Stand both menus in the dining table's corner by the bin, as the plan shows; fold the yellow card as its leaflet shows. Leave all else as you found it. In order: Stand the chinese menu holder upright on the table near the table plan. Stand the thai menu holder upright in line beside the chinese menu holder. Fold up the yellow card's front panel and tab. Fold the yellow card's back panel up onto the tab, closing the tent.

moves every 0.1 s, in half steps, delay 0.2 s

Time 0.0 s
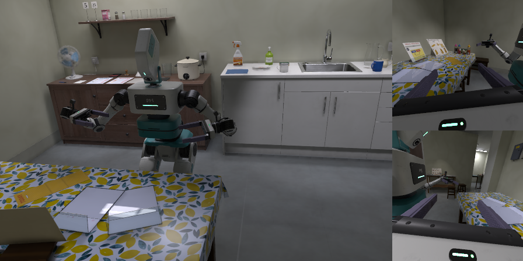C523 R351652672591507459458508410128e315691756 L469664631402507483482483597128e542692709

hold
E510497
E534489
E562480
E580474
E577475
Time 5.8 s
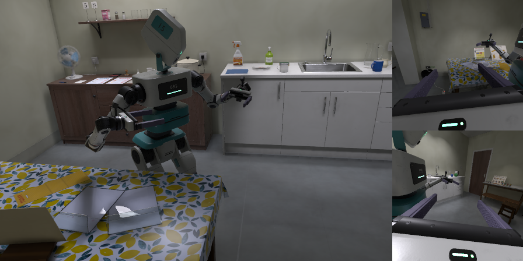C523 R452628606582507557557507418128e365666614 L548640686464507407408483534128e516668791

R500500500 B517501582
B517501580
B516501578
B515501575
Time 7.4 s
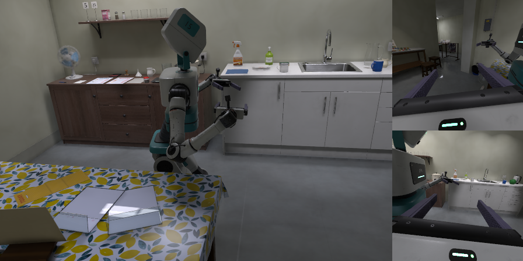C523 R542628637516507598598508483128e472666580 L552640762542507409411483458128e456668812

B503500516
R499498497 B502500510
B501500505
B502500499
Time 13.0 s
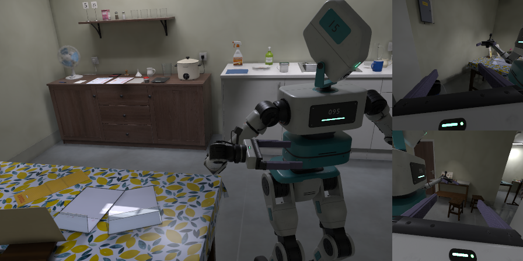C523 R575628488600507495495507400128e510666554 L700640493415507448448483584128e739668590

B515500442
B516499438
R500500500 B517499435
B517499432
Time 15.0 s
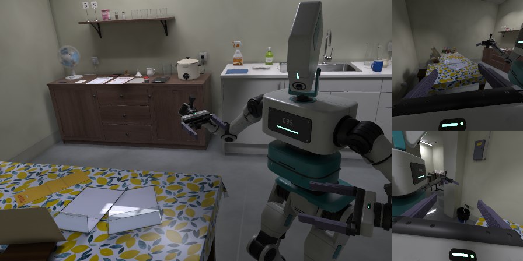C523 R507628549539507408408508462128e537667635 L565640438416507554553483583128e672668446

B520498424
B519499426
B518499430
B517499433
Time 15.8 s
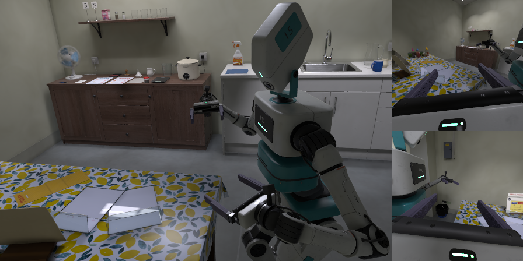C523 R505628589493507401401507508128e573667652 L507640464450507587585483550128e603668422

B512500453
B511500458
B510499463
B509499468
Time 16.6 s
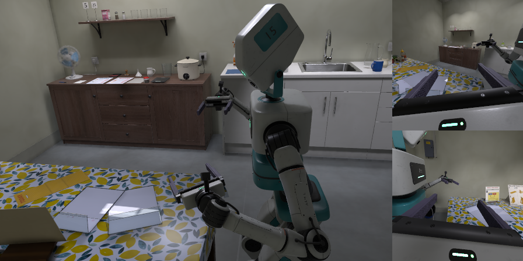C523 R511628608469507405405508531128e590667654 L483640487472507596594483529128e570668422

R498500499 L501500498 B501500495
hold
hold
hold
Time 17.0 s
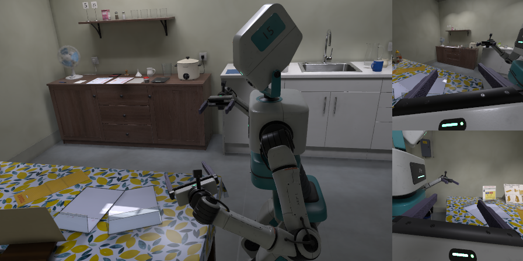C523 R512628611466507406406508535128e593667654 L481640490476507597595483525128e565668423

R496498499504500501500 L489504501499498496500
R482492497529504506500 L440518506493490471500
R466486497556508509476 L390534513487482449473
R454484495559510512500 L373544515486478446500
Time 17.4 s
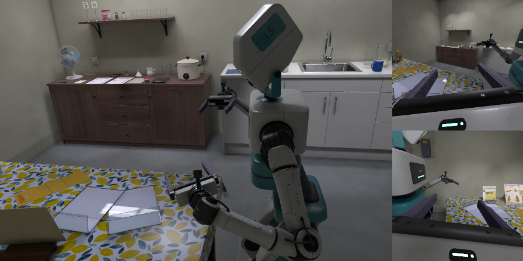C523 R512628611466508406406507535128e593666654 L480640490475507597595482526128e564668423

R450484494548508513460 L378544514484474452460
R450486494537508515460 L390542513482472462460
R450488494527506514460 L403540512479472471460e424440491
R452488493523506513472 L410538510480474476473e426474513
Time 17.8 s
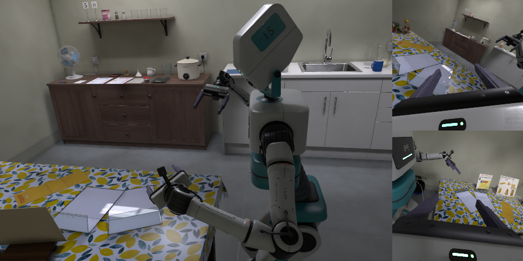C523 R502624609458543420409482538096e586643670 L452650494467531589574450544085e541646411

R455490492520504512500 L416536510481476480500
R457492490516502511500 L423536510481476486500
R458494493512502510500 L428536511480476490500
R459494491512502510500 L428536511477478492500
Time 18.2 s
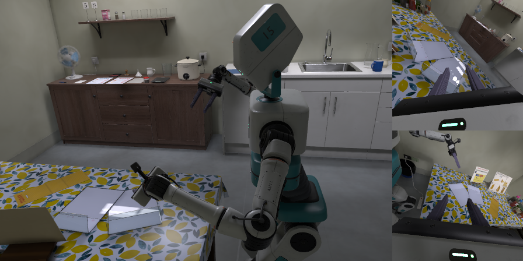C523 R493622608452552429412469536060e584630674 L436657496461548579558446561050e529643414

R449496484516502511500 L412548511468474495500
R436498478520502512500 L386564508456466502500
R432502475520500510500 L373570502446466514500
R436504478520502510500 L372570496438472528500
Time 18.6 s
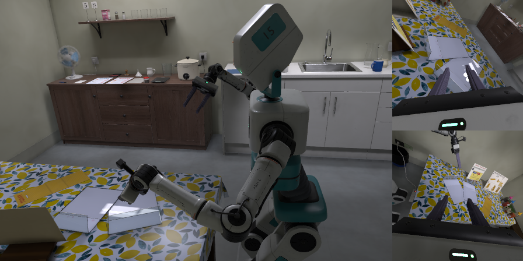C523 R482621605447556437416457533060e568629673 L415668499450566556540460582050e509645428

R446506485518504509500 L386562491437482539500
R458506493515504506500 L405554492441494542500
R476504497510504503500 L440534498458500530500
L477512502
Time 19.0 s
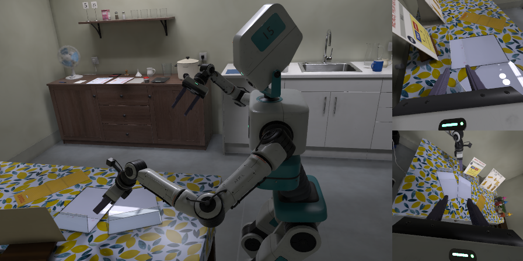C523 R468622601442561446419447527060e553629669 L389683497429569516528507596050e498648445

L498500501496500505500
R500500500
L500502500
hold
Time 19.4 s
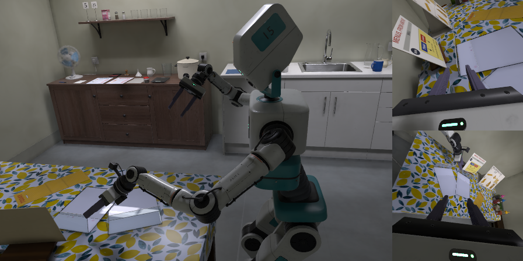C523 R466622601441563449420446526060e552629668 L384686497423563507527522594050e497649448

hold
L471526507500496500500
L443550511501494498497
L432558512
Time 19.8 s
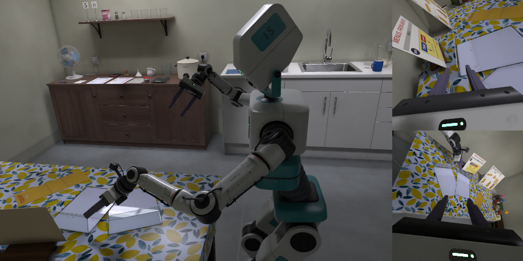C523 R466622601441563449420446526060e552629668 L384686497422563507526522594050e496649451

L436552507
L449542503
L462532502499500502488
L479516502
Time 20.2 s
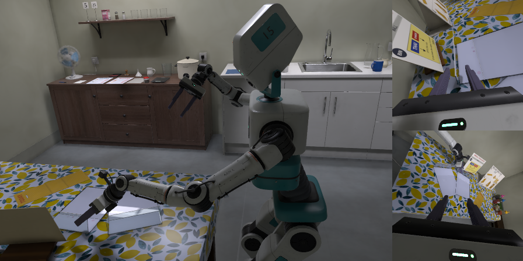C523 R466622601441563449420446526060e552629668 L370698499423564506525521594047e490647468

hold
hold
L501502498500500500464
hold
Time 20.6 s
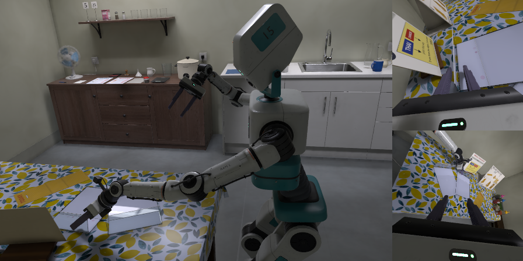C523 R466622601441563449420446526060e552629668 L366701500423563506525522594035e488646473

hold
hold
hold
hold
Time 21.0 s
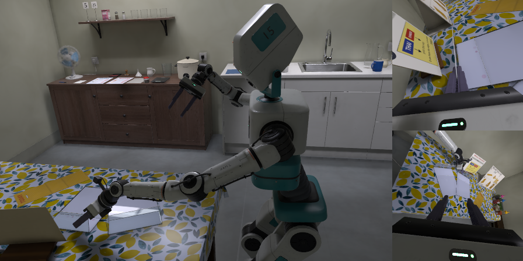C523 R466622601441563449420446526060e552629668 L366701499423563506525522594002e488646472

L500464500
L499426502
R502498501499498502500 L500404506
R502498501501496502500 L508412508506502500500
R499500502505492504500 L526432520512510495500
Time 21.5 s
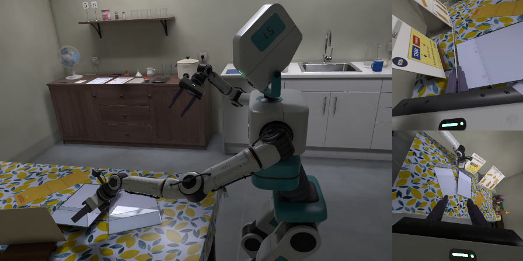C523 R466622601441562449420446526060e552629668 L366692499423564504525524594001e488644469

R499500502507486506500 L549454534519518491500
R499500502510480509500 L573474550527524487500
R499500502511476511500 L591488563530528481500
R499500504513474512500 L598494567531532478500
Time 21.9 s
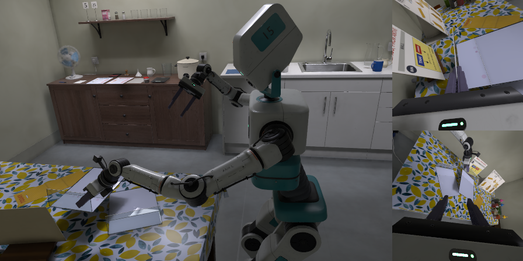C523 R466622601444562446420441515060e552630668 L377679506430568522539511592001e490642457

R501502504513474512500 L602494568533532478500
R501500504513474512500 L602494568533532478500
R499500504515472513500 L604492566532532476500
R499500504515472513500 L604490566532532476500
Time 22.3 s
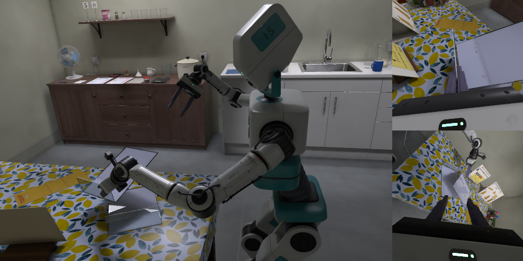C523 R466622602449563441426434493060e550630667 L399678521451570552560484578001e496646448

R501502504513474512500 L604490566534532476500
R501502504513474512500 L605490564534532476500
R499500504514476510500 L598490558531530478500e516534511
R499500502509484507500 L560492538519520484500
